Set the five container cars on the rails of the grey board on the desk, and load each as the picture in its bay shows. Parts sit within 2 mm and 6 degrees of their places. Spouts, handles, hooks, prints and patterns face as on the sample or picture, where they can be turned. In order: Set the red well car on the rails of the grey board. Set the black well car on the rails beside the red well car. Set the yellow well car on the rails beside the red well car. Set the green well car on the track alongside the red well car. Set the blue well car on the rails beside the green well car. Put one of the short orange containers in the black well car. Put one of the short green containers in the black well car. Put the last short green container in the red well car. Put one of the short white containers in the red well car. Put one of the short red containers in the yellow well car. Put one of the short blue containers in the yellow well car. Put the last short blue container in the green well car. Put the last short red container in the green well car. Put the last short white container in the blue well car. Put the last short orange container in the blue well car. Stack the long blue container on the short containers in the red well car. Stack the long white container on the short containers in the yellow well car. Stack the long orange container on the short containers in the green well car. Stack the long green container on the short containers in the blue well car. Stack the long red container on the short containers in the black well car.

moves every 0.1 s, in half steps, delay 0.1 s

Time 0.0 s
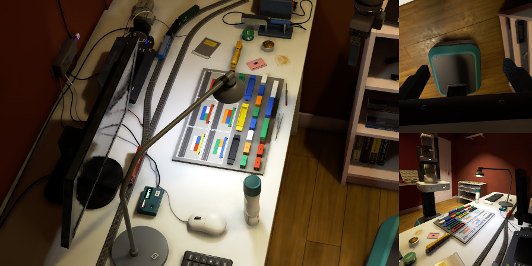C548 R591789576499600500542500591110e646675523

hold
B503500500
B512500500
B524500500
B535500500
B542500501
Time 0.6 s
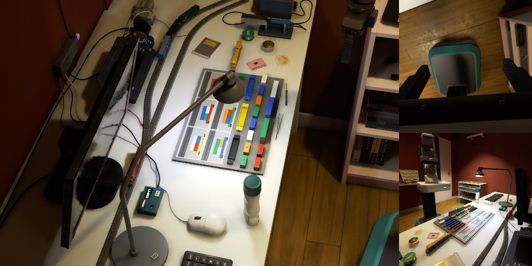C548 R583789579499600500542500591110e638675527

B545500501
B544500501
B540500501
B532500501
B521500501
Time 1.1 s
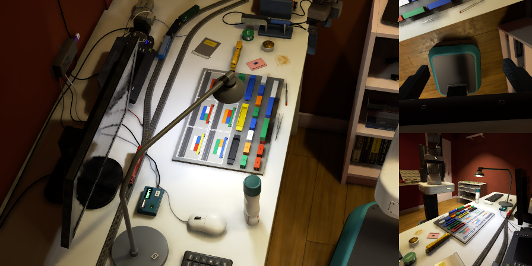C548 R565789588500600500542500591110e622675535

B510500501
hold
hold
hold
R495504503500504500460 B500500500
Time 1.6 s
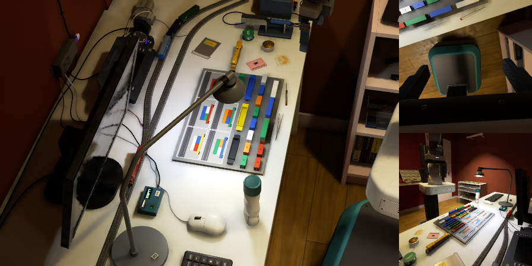C548 R562789590499600500542500591110e617675537

R488512504500508500460
R476522509500516500460
R466532514500524500460
R456540517500532500460
R451546519500536500460
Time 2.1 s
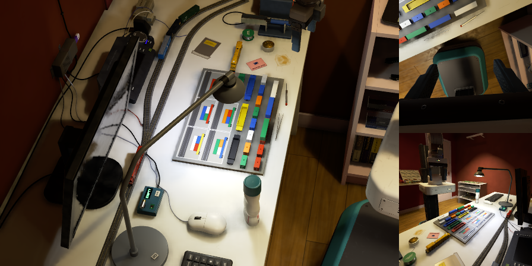C548 R556794592500600500554500584078e612677541

R449548521500538500460
R449548521500538500460
R449548521502538501500
R449548521502536501500
R447548520500536500500
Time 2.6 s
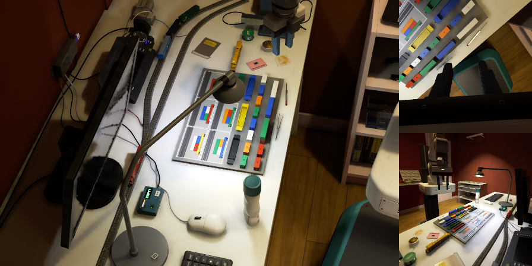C548 R542808598500600501581500558028e594686554

R449550521500536500500
R449550521502538501500
R449548521501538503500
R449546521499536502500
R449548521500536500500
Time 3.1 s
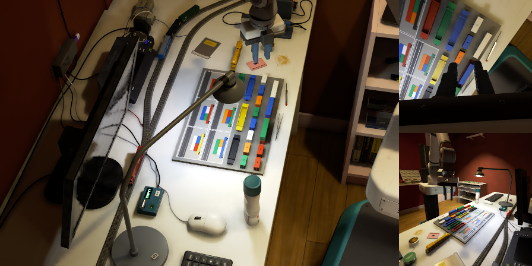C548 R529820602500600500595500531024e583694560

R449548519502538501500
R449548519502538501500
R449548521500536500500
R449548521499536502500
R454544518501534503500
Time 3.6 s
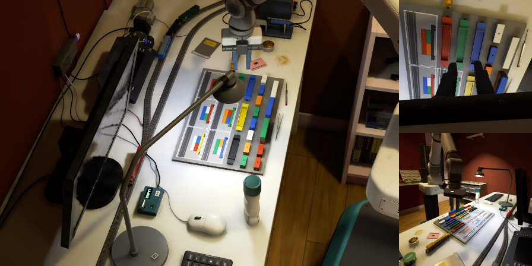C548 R515834608500600500600500494024e569711568

R461536514502528501500
R472526509500520500500
R483516507500512500500
R492506504
R497500501500502500500
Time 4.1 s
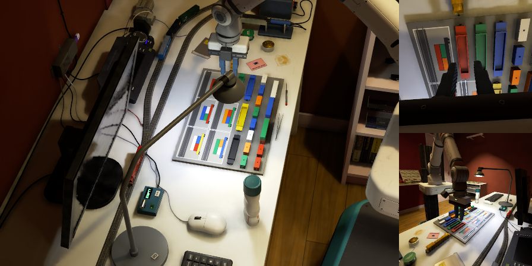C548 R508840611500600500598500478024e564718571

hold
hold
hold
hold
R499520502
R497540503
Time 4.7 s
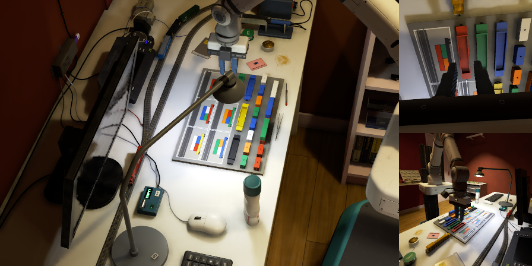C548 R508841611500600500597500478024e563719571

R497550503
R499544502
R500532500
R500520500
R500510500
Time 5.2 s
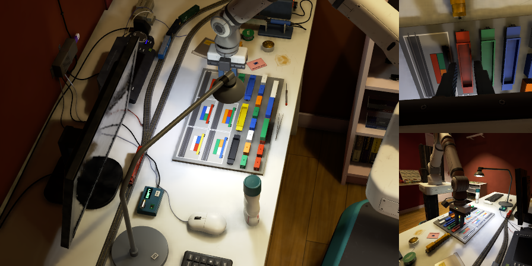C548 R507851611501600500597499478024e560726573

R502508501
hold
hold
R501498498499500502497
hold
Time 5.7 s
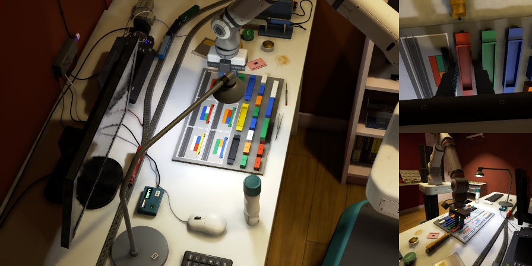C548 R508852612500600500598500478024e560727574

R500500500500500500497
R500500500500500500497
hold
hold
R500500500502500501497
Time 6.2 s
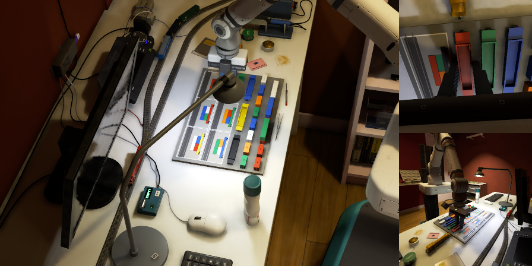C548 R508852611500600500598500478021e560726574

hold
R500500500500500500497
hold
R500500500500500500497
R498496499500500500497
R496492494500500500497
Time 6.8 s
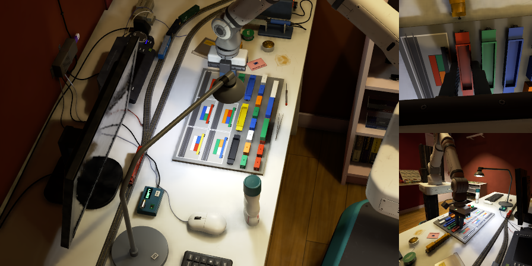C548 R508852611500600500598500478018e560726573

R483486482500500500497
R471482467500500500497
R455478453500500500497
R444480441500500500497
R436488432500500500497
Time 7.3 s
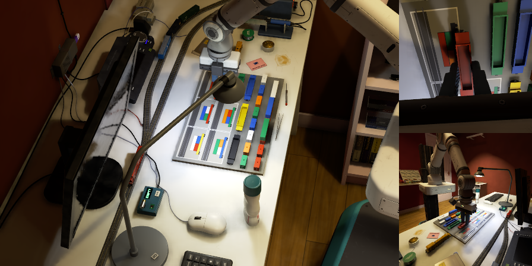C548 R500848604500600500597500478018e558725569

R435498430500500500497
R439508435500500500497
R449516445500500500497
R465516461500500500497
R479512476500500500497
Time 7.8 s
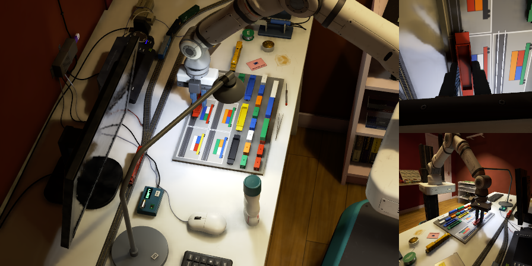C548 R485850587500600501597500478018e550729559

R489504488499500502497
R497502497499500502497
R500500500500500500497
R500500500500500500497
R500498500500500500497
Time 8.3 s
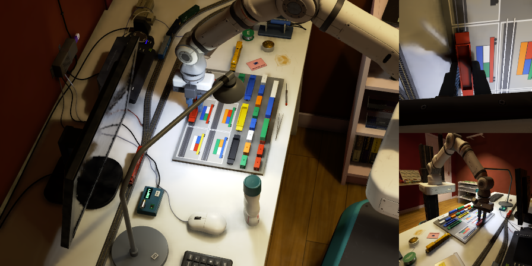C548 R483851585500600501597500478018e548731557

R502498501500500500497
R500498500500500500497
R500500500500500500497
R500500500500500500497
R500504500500500500497
R499506502500500500497
R499508502500500500497
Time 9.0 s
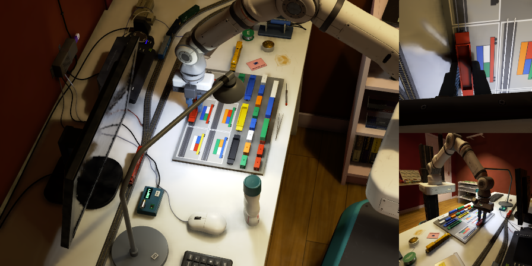C548 R483851585500600501597500478018e548732557

R502506501500500500497
R503502499500500500497
R504502499
hold
R500502500500500500510
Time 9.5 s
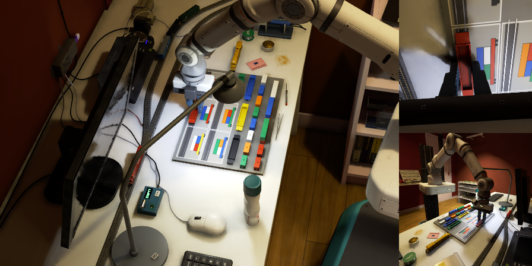C548 R483852585500600500597500478018e548732558

R500502500500500500507
hold
R500498500
R500496500
R500492500
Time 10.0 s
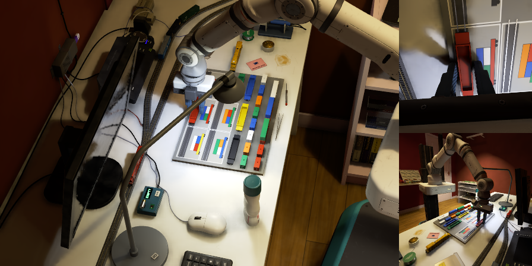C548 R483853585500600500597500478025e548732558

R500486500
R501476498
R504472493497500501500
R515474480496500501500
R527480465491500501500
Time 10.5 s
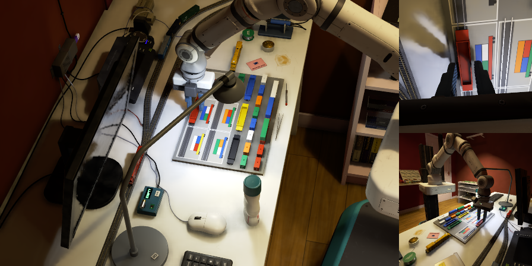C548 R484848584499600499597500478025e550728557

R539490446487500502500
R548496432484500505500
R553498423482500504500
R556498420482500504500
R557502418480500504500
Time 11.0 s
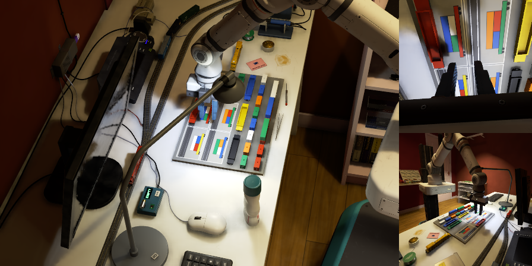C548 R494846570497599488597500478025e554719553

R558506420480500504500
R551508429482500504500
R544508439486498504500
R532506456489498503500
R520504471491500501500
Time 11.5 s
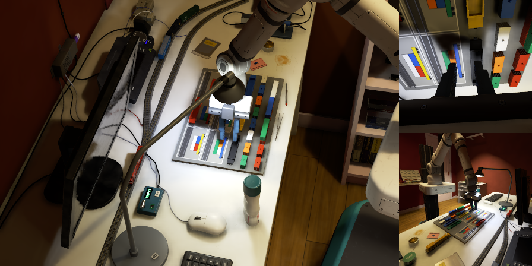C548 R507847551493596474598501478025e558712550

R508502488
hold
R500500500
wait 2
R498504499
R497510497
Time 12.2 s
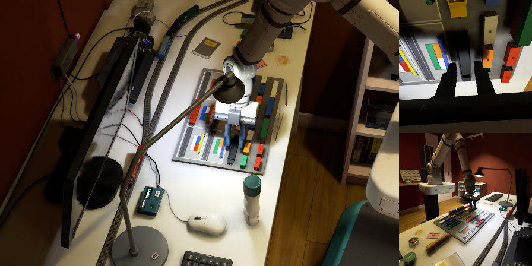C548 R510848548493595470597501478025e558712549

R499514497
R500516500
R500514500
R500510500
R500504500
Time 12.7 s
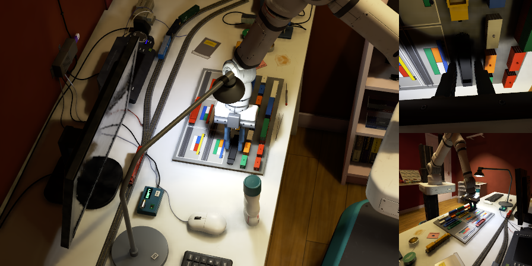C548 R510852547493595470598501478025e556714550

hold
hold
R501500498500500500497
R501500498500500500497
R500500500500500500497
R500500500500500500497
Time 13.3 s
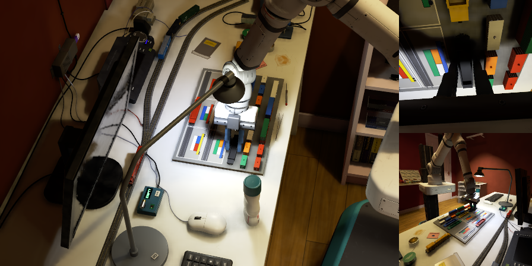C548 R510852547493595470598501478022e556714550

hold
R500500500500500500497
hold
R502500501500500500497
R501494503500500500497
R501486504500500500497
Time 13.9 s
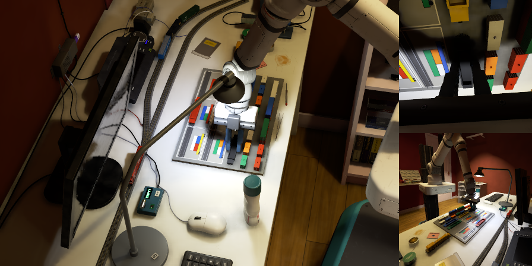C548 R510852547493595470597501478019e556714550

R495474515500500500497
R489464534500500500497
R482462559500500500497
R476468583500500500497
R471478598500500500497
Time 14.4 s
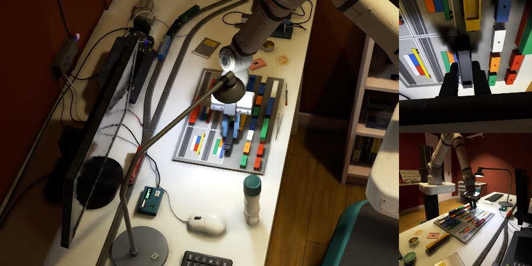C548 R507845556493595470597501478018e559712552

R469490606500500500497
R469498606500500500497
R468500607502500501497
R468500607502500501497
R468500607500500500497
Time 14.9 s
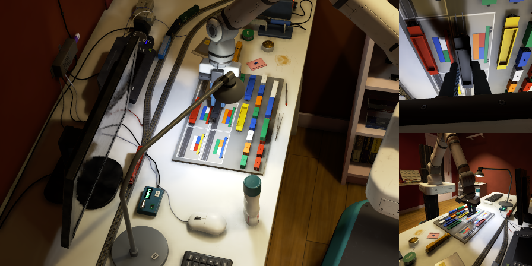C548 R499843584493595470598501478018e559719565

R469504606500500500497
R469512604502500501497
R472520590502500501497
R478528571500500500497
R485530545500500500497
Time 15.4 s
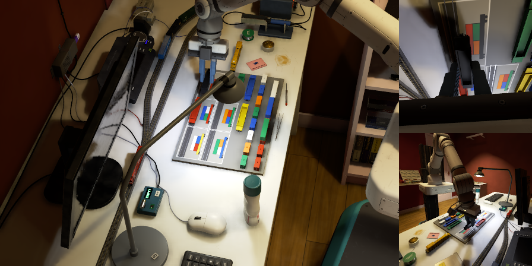C548 R491846611493595470598500478018e557741580

R492526525502500501497
R497516508
hold
hold
hold
hold
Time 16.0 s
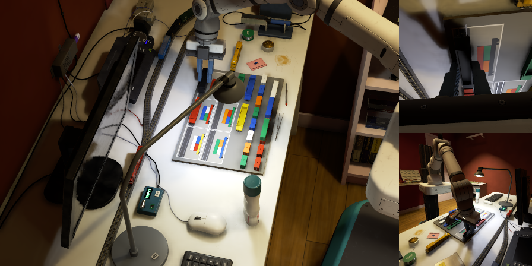C548 R490850614493595470598501478018e556746582

hold
R500504500
R501508498
R501510498
R501506498
R503502499
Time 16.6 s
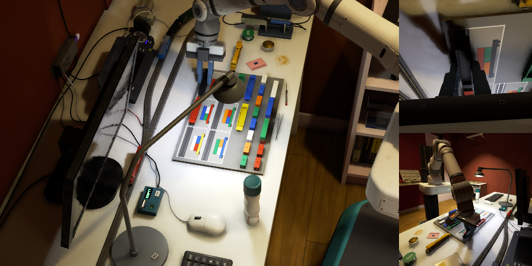C548 R490852614493595470598501478018e556747582

hold
hold
R500502500500500500510
R500502500500500500507
R500500500
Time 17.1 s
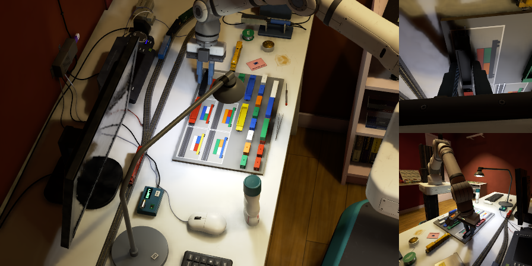C548 R490852614492595470598501478025e556747582

hold
hold
R500494500
R500486500
R500478500
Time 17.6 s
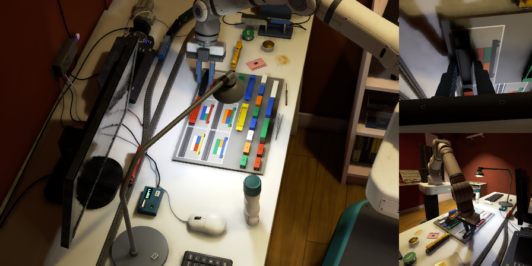C548 R490851614493595470598501478025e556746582

R503474499
R507476492
R515482480503500499500
R529490459507500498500
R543496441509500499500
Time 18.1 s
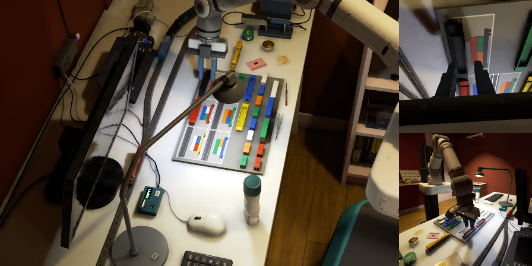C548 R493846610493596472598501478025e558737579

R555498426511500497500
R562500417514500496500
R565500412514500496500
R565504412514500496500
R560508421512500496500
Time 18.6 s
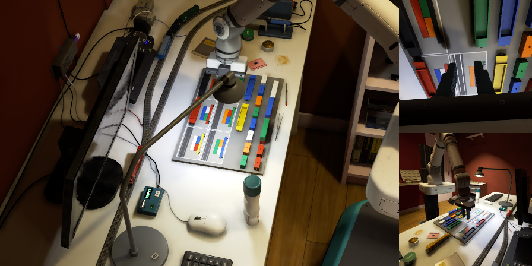C548 R509847589495599484597501478025e562717566

R550510432509500497500
R537508453507500498500
R523504470
R510502484503500499500
hold
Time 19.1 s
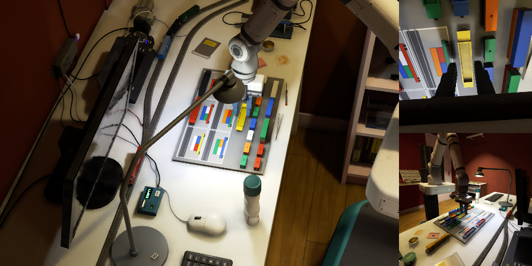C548 R517848577496599490597501478025e563711560

R500500500
hold
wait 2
R499508502
R499516502
R500520500
